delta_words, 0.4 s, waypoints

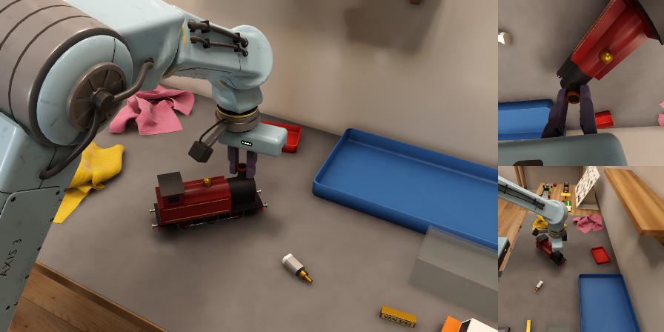R -10 463 589, 0 100 0, -93 0 38, 19. Base. Camera 563, 1 62 79, 100 -2 0

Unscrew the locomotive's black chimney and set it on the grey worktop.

R right 1 down 1 near 9 ccw 51 close 19 B500500500
